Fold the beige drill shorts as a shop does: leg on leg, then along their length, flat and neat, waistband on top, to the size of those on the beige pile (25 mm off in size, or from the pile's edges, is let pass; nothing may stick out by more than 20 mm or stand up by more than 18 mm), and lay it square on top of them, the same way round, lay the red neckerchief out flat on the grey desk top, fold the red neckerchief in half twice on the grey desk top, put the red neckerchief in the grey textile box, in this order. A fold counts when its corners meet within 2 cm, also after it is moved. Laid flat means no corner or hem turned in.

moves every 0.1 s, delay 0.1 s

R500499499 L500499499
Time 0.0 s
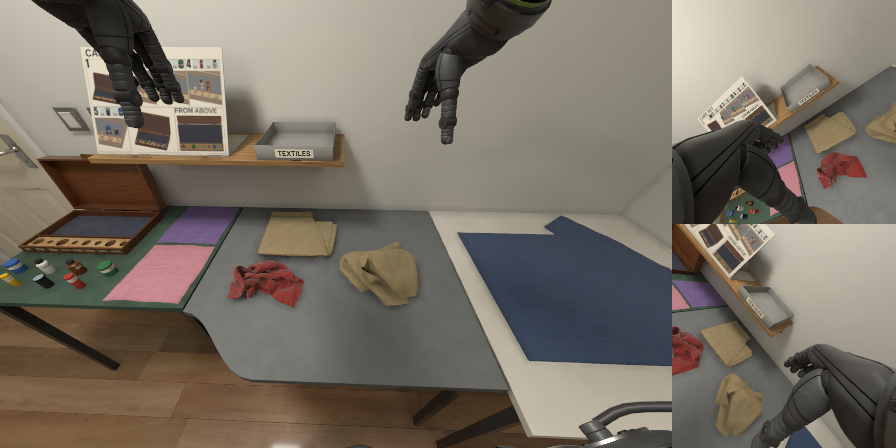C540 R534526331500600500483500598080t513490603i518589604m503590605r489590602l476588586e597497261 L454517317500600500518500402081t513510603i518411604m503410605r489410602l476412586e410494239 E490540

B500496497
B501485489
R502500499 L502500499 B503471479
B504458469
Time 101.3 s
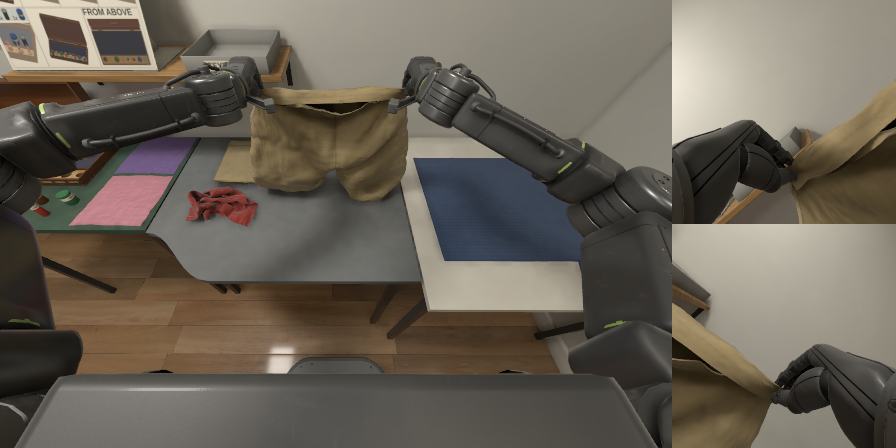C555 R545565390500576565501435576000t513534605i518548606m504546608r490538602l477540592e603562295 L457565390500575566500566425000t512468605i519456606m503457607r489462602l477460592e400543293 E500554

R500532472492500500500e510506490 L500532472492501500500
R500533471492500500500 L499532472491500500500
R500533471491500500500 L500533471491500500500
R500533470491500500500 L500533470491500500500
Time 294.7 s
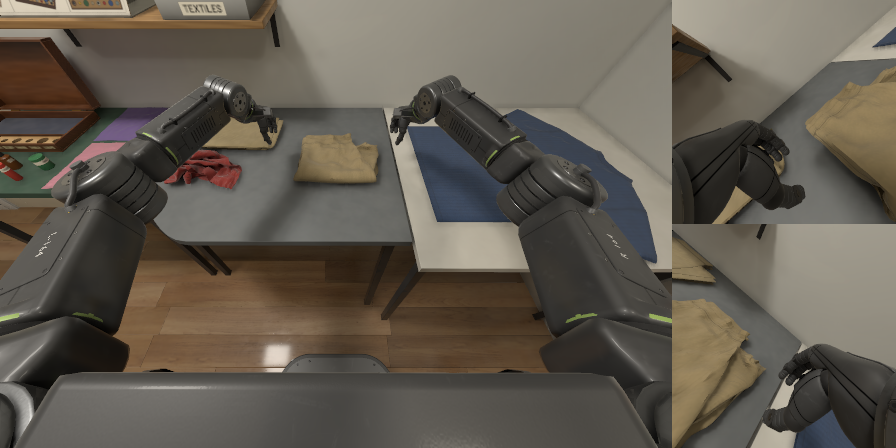C555 R549603404489599509491490599040t513513605i517566605m504565605r489566602l477568592e582565306 L454603404511599508489509401041t513487604i517434606m503434605r490434602l476432591e421563306 E500554

R491501496499497498500t500502500i500498500m500499500r500498500l500498500 L512501496499502502500t500498500i500502500m500502500r500502500l500503500
R482505495498495496500t500506500i500495500m500495500r500495500l500495500 L524505494498505504500t500495500i500506500m500505500r500505500l500506500
R474509494496493495500i500495500r500495500l500495500 L534510492497507505500m500505500r500505500l500506500
R472512493496493494500t500505500i500495500m500495500r500495500l500495500 L536513492496507506500t500496500i500506500m500505500r500506500l501506500
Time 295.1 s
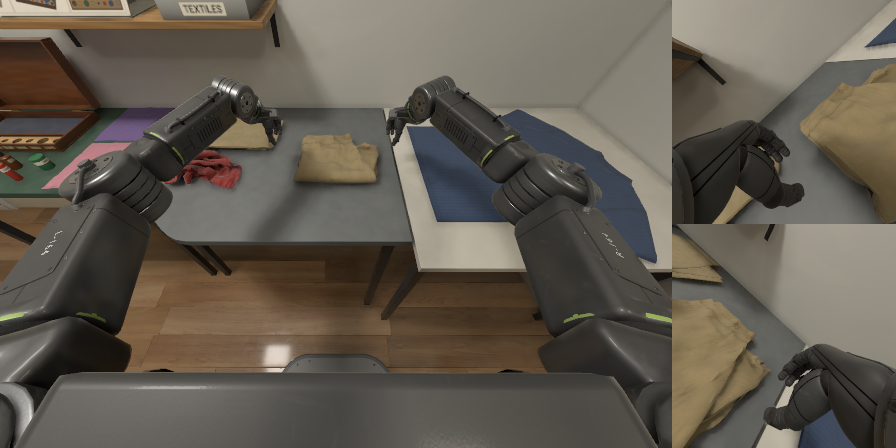C555 R545604403492599507487492599034t513516605i517563605m504562605r489563602l477565592e580565306 L459604403508599506486508401034t513484604i517438606m503437605r490437602l476436591e423563307 E500554

R470515493496493495500t500505500i500495500m500496500r500495500l500495500 L536516492496507506500t500496500i500505500m500505500r500505500
R470518493497493495500t500504499i500498500m500499500 L534518492497506505500
R472521493497495496500t501515496i500492498m500497499 L531521493497505504500t500497500l500501500
R474523493498496497500t500502499i500498499m500499500 L527523495498504503500i500502499
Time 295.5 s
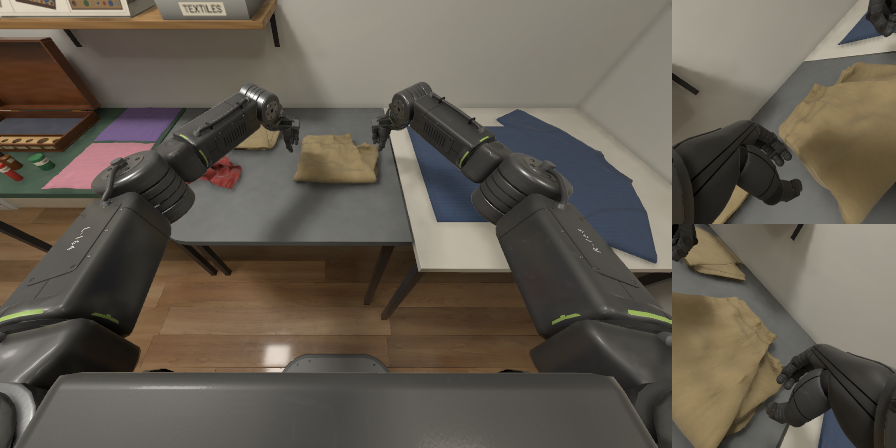C555 R535610401498600502478498598023t513522604i517558605m504559605r489557602l477559592e573566308 L471610401502600502478502403025t513480604i517444606m503443605r490443602l477441592e431565309 E500554

R477525494t501508498i500495499m500497500 L522524496t500492498i500505498m500503499
R480526496t499494502i500503501m500499501 L517525497t499500500i501500500m500501500
R483526497t500500501i500500501 L512526497t500496500i500501500m500501500
R486524498t499494502i500503501 L509524498t500502501i500497501m500499501
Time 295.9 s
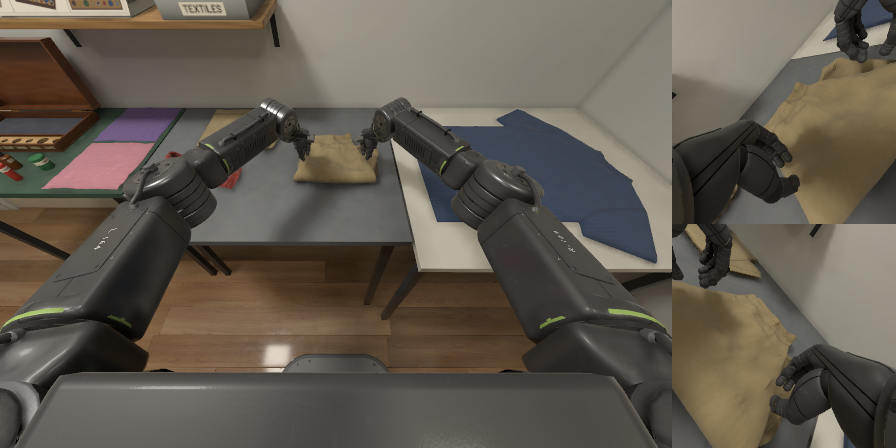C555 R527619400500600500476500597016t513527603i517555605m504556605r489557602l477559592e566569309 L478619400500600500475500403019t513476604i518446605m503444605r490443602l477441592e438568310 E500554

R491516498 L505517498m500499500
hold
L501501498
hold
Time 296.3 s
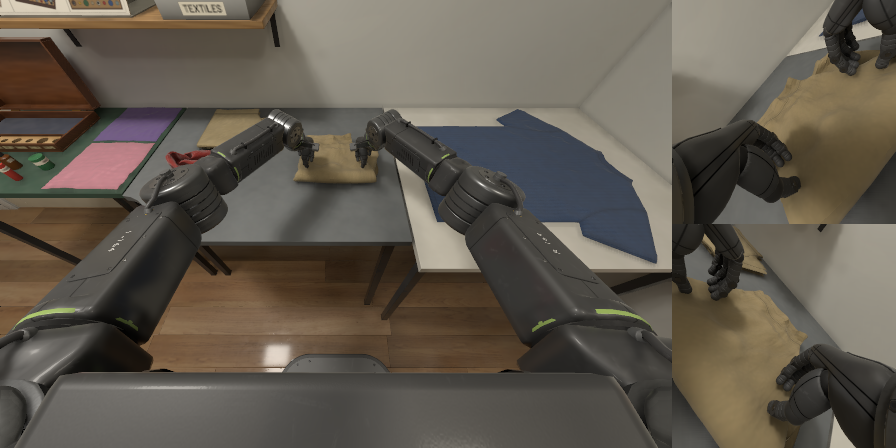C555 R524625400499600500476500597021t512523605i517556605m504556605r489557602l477559592e561572309 L480625400500600500475500403021t513477604i517444605m503443605r490443602l477441592e442571309 E500554

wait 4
R500499498
R500501498 L500501498
R500503498 L500503498
R500505498 L500505498
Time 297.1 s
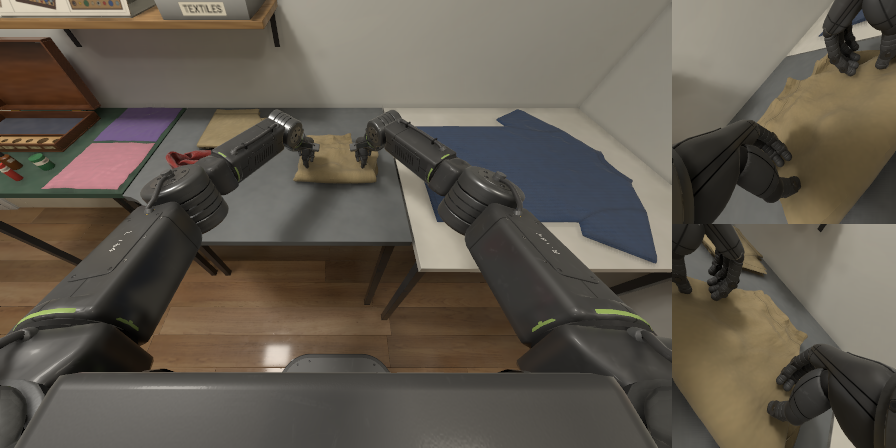C555 R524625400499600500476500597021t512522605i517556605m504556605r489557602l477559592e561572309 L480625400500600500475500403021t513477604i517444605m503443605r490443602l477441592e443572310 E500554

R500506498 L500506498
R500506498 L500506498
R500506498 L500506498
R500506498 L499506498
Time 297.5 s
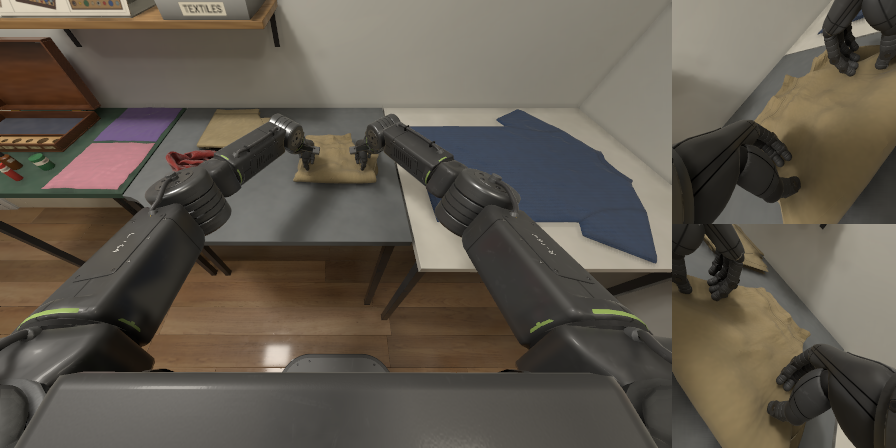C555 R524627400499600500476500597021t512522605i517556605m504556605r489557602l477559592e560573309 L480627400500600500475500403021t513477604i517444605m503443605r490443602l477441592e443572309 E500554

R500506498 L500506498
R500506498 L500506498
R500506498 L500506498t500501500
R500506498 L500506498
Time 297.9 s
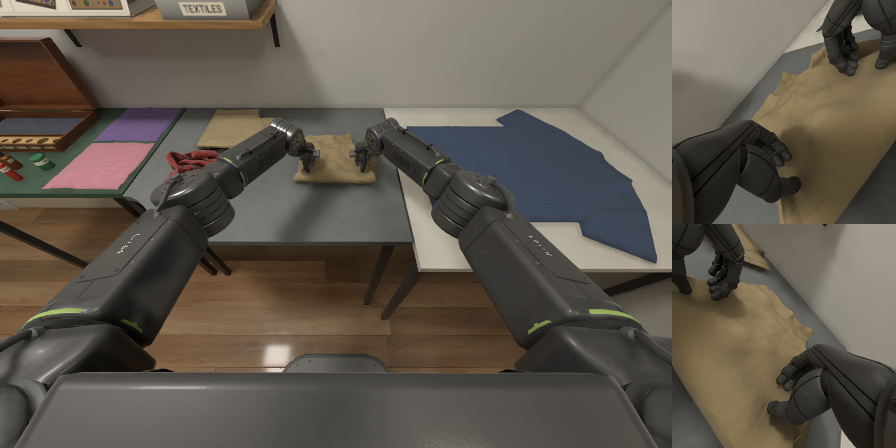C555 R524630400499600500476500597021t512522605i517556605m504556605r489557602l477559592e559574309 L480630400500600500475500403021t513478604i517444605m503443605r490443602l477441592e445573309 E500554

R500507498 L500507498
R501507498 L500508498
R500499498t501500499m500501500 L500499498i500499500
Rt501499499 Lt500501501
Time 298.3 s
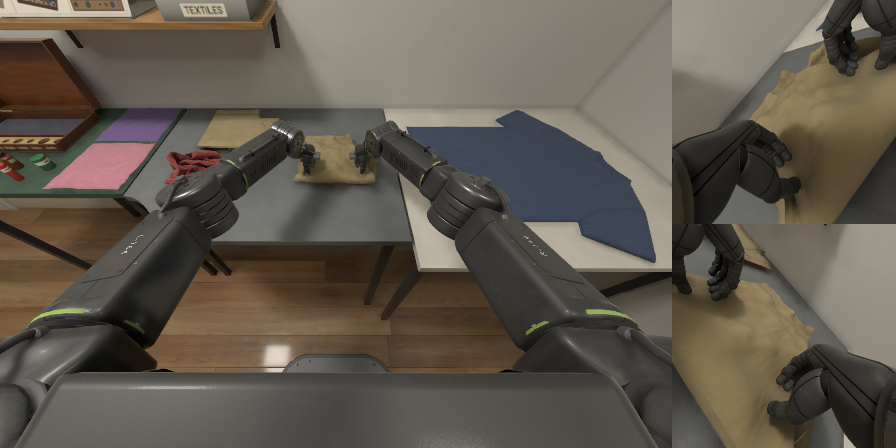C554 R524631401499600500476499597021t512523604i517557605m504557605r489557602l477559592e557575309 L481631401500600500475500403021t513478604i517444605m503444605r490443602l477441592e446574310 E500554

Lm500500501
Ri501500500
L499500498
Rt500500501
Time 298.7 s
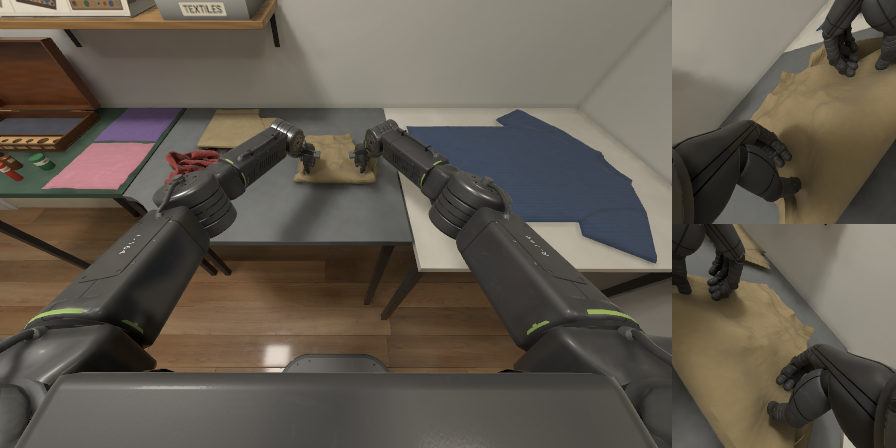C555 R524631400499600500476500597022t513522604i518557605m504556605r489557602l477559592e558575309 L480630400500600500475500403022t513478605i517444605m503444605r490443602l477441592e445574309 E500554

Ri500499500r500497500l500497500 Lm500499500
Rt500505499i499496499m500498499r500494500l500494500
Rt501509498i499494499m500497499r500494500l500493500
R501500498t501505499i500496499m500498500 Li501498500
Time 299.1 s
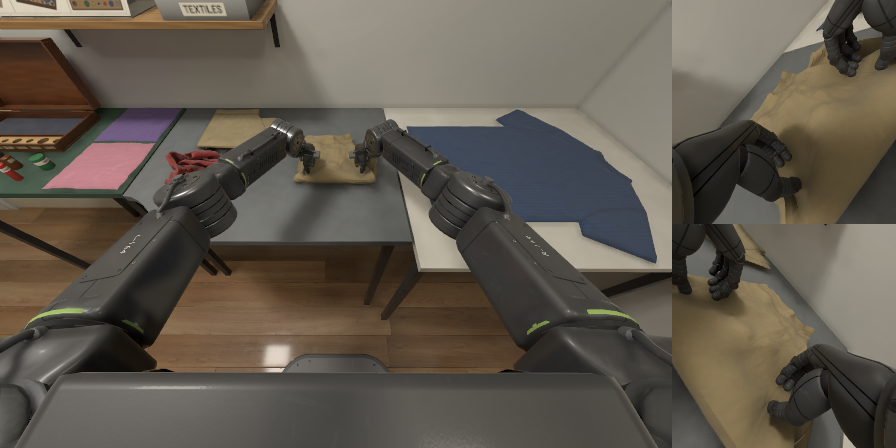C555 R524631400499600500476500597018t513524604i518555605m504556605r489553602l477555592e558575309 L480630400500600500475500403022t513478605i517444605m503444605r490443602l477441592e445574309 E500554

Rt500501500 Lt499500499
R501501498r500498500l500499500 L500502497i501498501
Rt500498500l500499500 Li500499501m501498501
R500502498t500497501i500500501 L499502498
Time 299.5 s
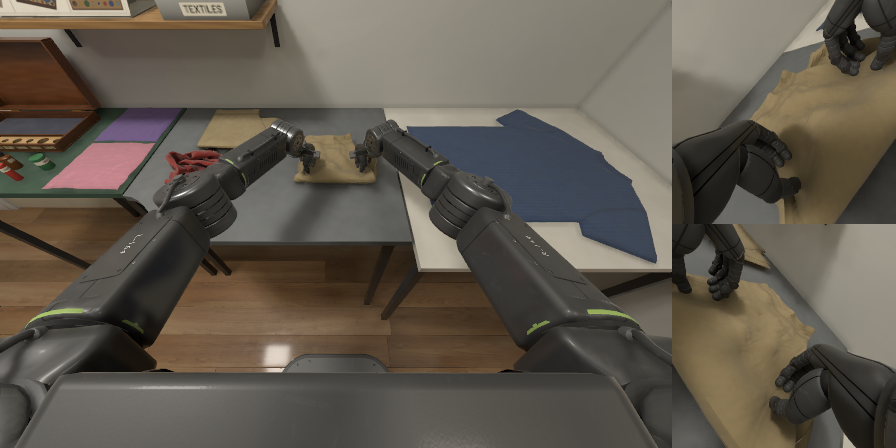C555 R524631400499600500476500597013t513527603i518552604m504554605r489550602l477551592e558575309 L480631400500600500475500403022t513478604i518443605m503444605r490443602l477441592e445574309 E500554

hold
L500502498m500499500
Rm500499501r500499500l500499500
R501502498 L500503498t500501501
Rm500499500r500499500l500499500 Lm499499500
Rm500499500r500499500l500499500
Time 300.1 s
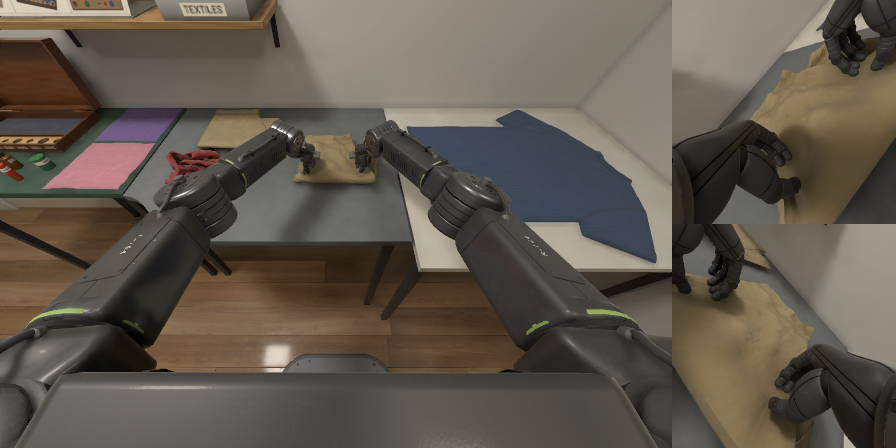C555 R524631400499600500476499597014t513526604i518552605m504554605r489548602l477550592e557575309 L481631400500600500475500403022t513478604i518443606m504443605r490443602l477441592e446574310 E500554

hold
Li499499500
hold
Lt499501500
Lm500499501r500500499
hold
Lt500501500
Li501499500
Lr500500501
hold
R500502497r500499500 Lm501499501
R500502495 L499503495
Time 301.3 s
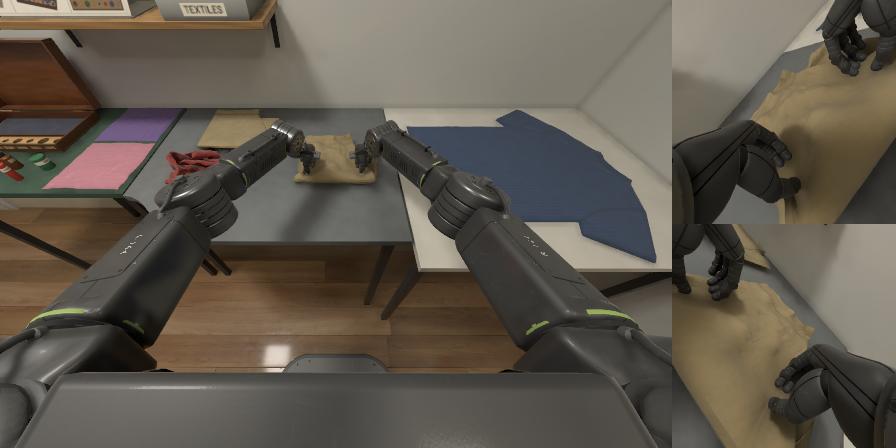C555 R524631400499600500476499597014t513526604i518552605m504553605r489547602l477549592e557575309 L481631400500600500475500403022t512478604i518443605m503444605r490443602l477441592e446574310 E500554

R501502491m500499500 L499502492
R501502488 L499502488
R501502487 L499503487i500501500m500499500
R500502486 L500503486t500502501
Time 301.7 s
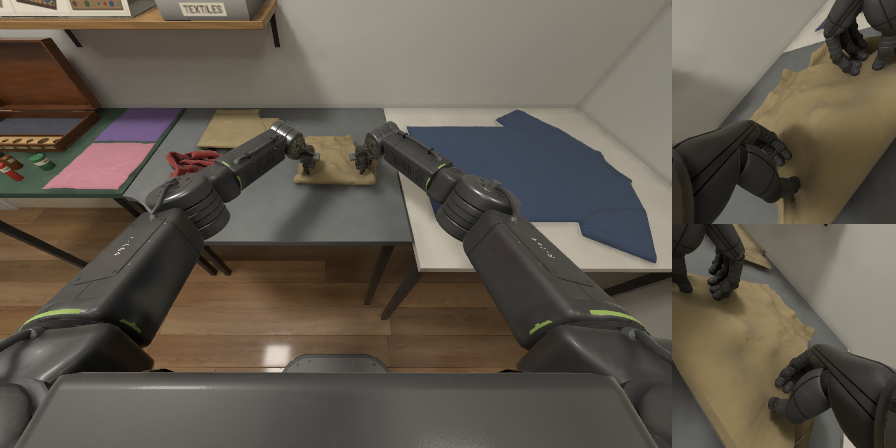C555 R524631398500600501476499597013t514526604i518552605m504553605r489547602l477549592e563576308 L480631398500600501475501403022t512477604i518442605m504443606r490443603l477441592e440575309 E500554

R500502485 L500502485r500500499
R501502484 L499502484
R500502484 L499503484m499500500
R500502484 L499503484t500503501
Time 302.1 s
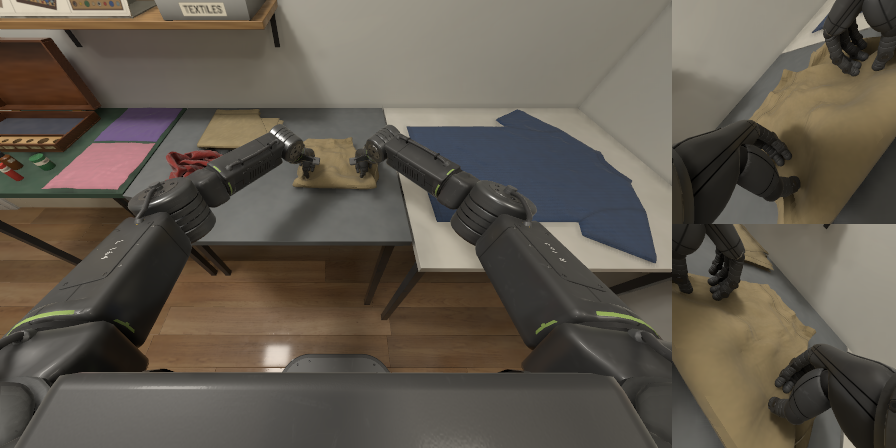C555 R524631393500600501476499597013t514526604i518552605m504553605r489547602l477549592e569578306 L480631393500600501475501403022t512477605i518443605m504442606r490443602l477441592e434576307 E500554

R500502484 L500503483i499501500
R501502483 L500502483t500504500m500501499
R501502483 L500503483t501504500r500500501
R500502483 L499503483i500501499
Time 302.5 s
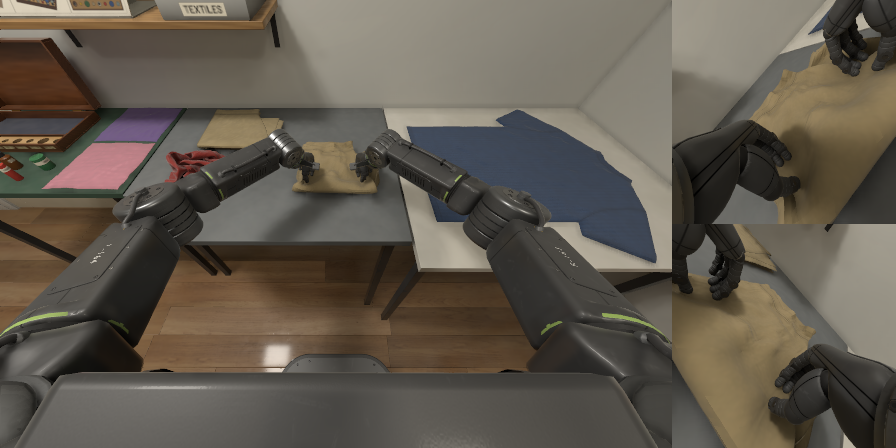C555 R524631388499600501476499597013t514526604i518552605m504553605r489547602l477549592e574579305 L481631389500600501475501403022t512477605i517443605m503443605r490443602l477441592e430577306 E500554

R500502483 L499502483
R500502484 L499502483
R500502484 L500503484t501504501m500500501
R500502484 L500503484t501499500r500504500l500504500
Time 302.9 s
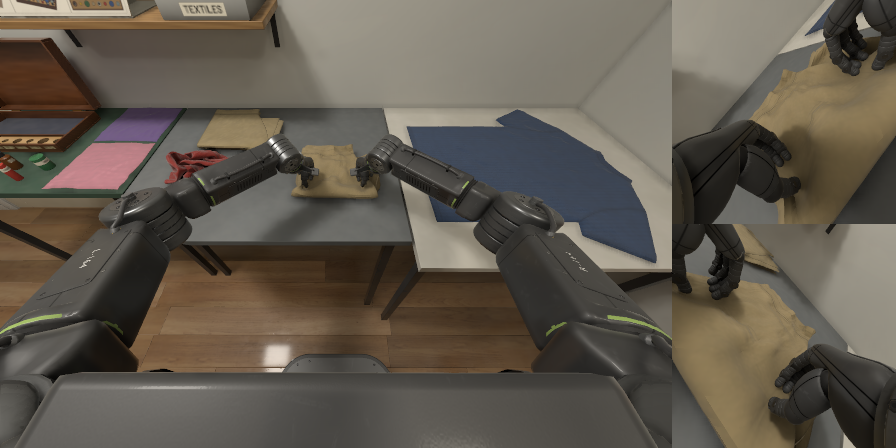C555 R524631382499600501476499597013t514526604i518552605m504553605r489547602l477549592e579580303 L480631383500600501475501403022t512478604i517443605m503443605r490443602l477441592e424578304 E500554

R500502485 L500502485t501493499i500502500m500501500
R500502486 L500503485t501490497i500504499m500502499l500504500
R500502486 L499503486t501493498r500502500
R500502487i500499500 L500502487t500499500i500501500m500501500r500502500l500502500
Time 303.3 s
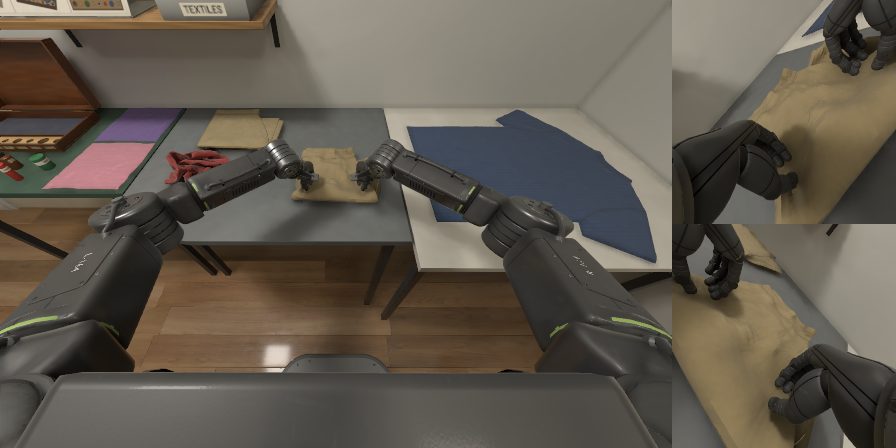C555 R524631378499600501476499597013t514526604i518552605m504553605r489547602l477549592e582581301 L480631378500600500475501403013t513470603i517445604m503444605r490446602l477445592e422579302 E500554

R501503488 L500502488t500503501
Rl500499500 Li500499501
R500502495 L500502495t500504501
Rt499499501
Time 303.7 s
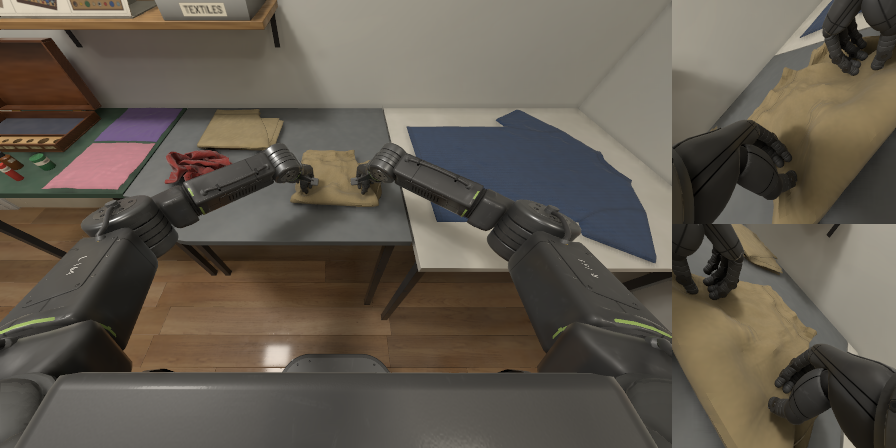C555 R524631375499600501476499597013t514526604i518552605m504553605r489546602l477548592e584582300 L480631375500600501475501403013t513470603i517446605m503444605r490448603l477447592e419580301 E500554

Lt500504501i500498500r500501500
Rm500499500
R500502498t499499500i500499500m500498500r500499500l500499500 Lt500504501
R500502495 L500502495
R500502490t499499500i500498500 L500502491
R501502487 L500502487
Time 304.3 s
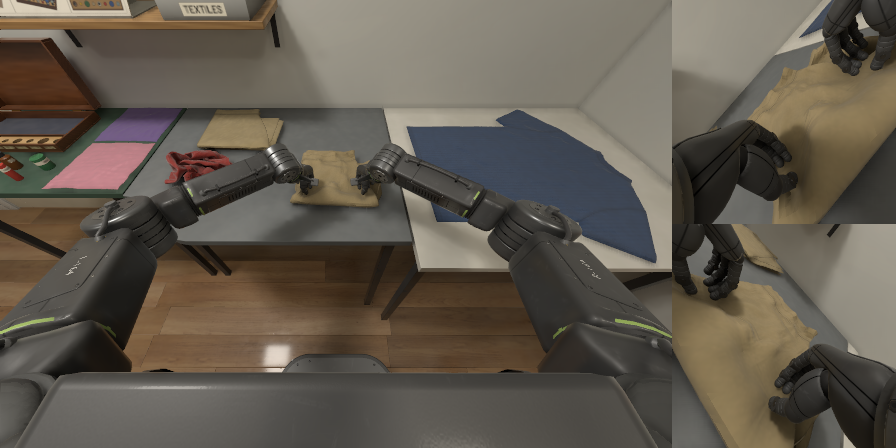C555 R524631375499600500476499597012t513527604i518552606m504552605r489546602l476547592e585582300 L480631375500600500475500403014t512472603i517446604m503444605r489448603l477447592e419580301 E500554

R501502485 L499502485
R500502484r500499500 L499502483
R500502483t499500500m500499500 L500502483t500504501
R500502483 L500503482
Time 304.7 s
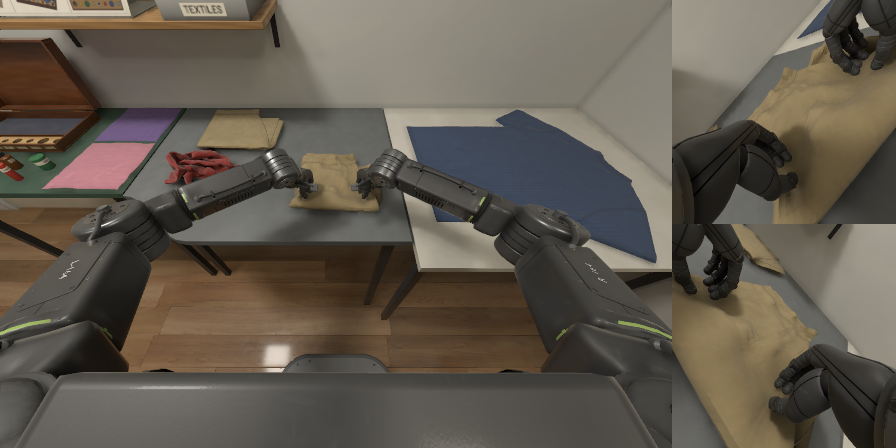C555 R524631370499600501476499597011t513527604i518551606m504551605r489545603l476547592e587583298 L480631370500600501475501403015t512472603i517445604m503444605r489448603l477447592e416580299 E500554

R500502483 L500503482
R500502482 L499502481
R500502481 L499502481
R500502480l500499500 L500503480
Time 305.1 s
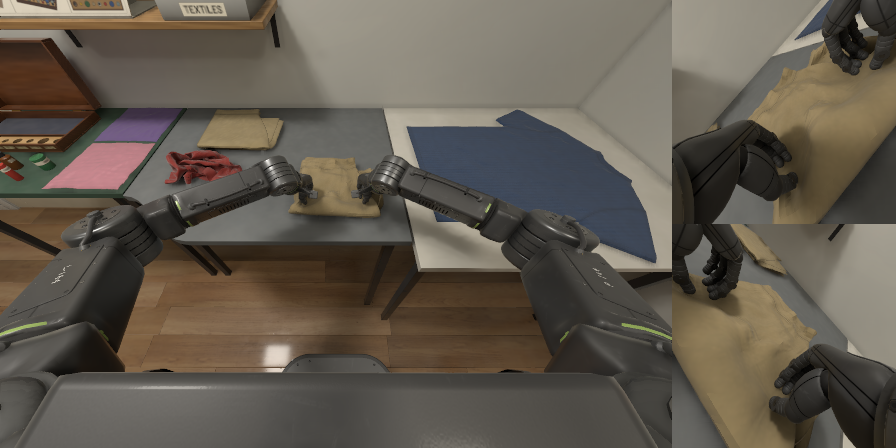C555 R524631363499600501476499597011t513527604i518551606m504551605r489545603l476547592e591584295 L480631363500600501475501403015t512472603i517445604m503444605r490448603l477447592e412581296 E500554

R500502480 L500503479
R501502480 L500503479
R500502480 L500503479
R500502480 L499503479
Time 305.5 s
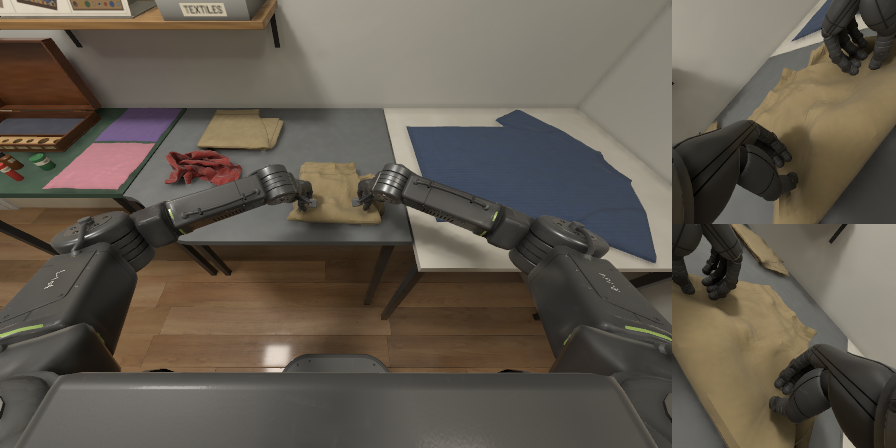C555 R524631358499600501476499597011t513527604i518551606m504551605r489545603l476546592e593585294 L480631358500600501475501403015t512472603i517445604m503444605r490448603l477447592e410582295 E500554

R500502480 L499502479
R500502480 L500503479
R500502480 L500503479
R500502480 L500503479
